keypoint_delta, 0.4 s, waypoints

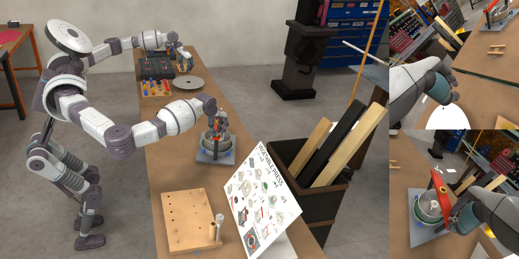R 141 920 1413, 0 100 0, 76 0 65, 20, tips 22 38 153, 30 78 155, 6 78 155. L -47 914 2261, 0 100 1, -89 0 45, 16, tips 21 -40 153, 30 -76 155, 6 -76 155. Base. Camera 1107, 1 54 84, 100 -3 0

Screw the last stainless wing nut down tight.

R500500500508500507492500493t499502500i500490500m500496500 Lt500500500i500500500m500499499 B500500500
